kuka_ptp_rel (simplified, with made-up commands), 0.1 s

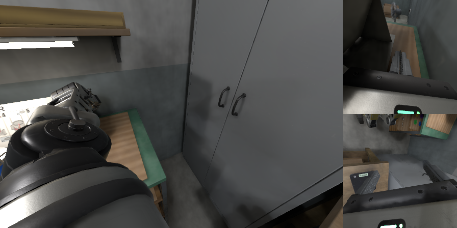R joints 142 88 -85 124 -35 104 -126, 222 -260 1268, 11 52 -85, -13 85 50, 110. L joints 54 84 -126 30 -96 82 116, -51 811 977, -93 22 -30, 26 96 -7, 4. Torso joints 459. Base. Head 49 35. Camera 98 66 1348, 54 61 -58, 75 -66 0

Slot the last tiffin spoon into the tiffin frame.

R: PTP_REL {A1 0.03, A2 0.08, A3 0.03, A4 0.00, A5 0.03, A6 0.07, A7 -0.02}
L: PTP_REL {A1 5.15, A2 3.01, A3 2.02, A4 3.85, A5 -6.80, A6 2.61, A7 0.48}
L: GRIP(0.1)
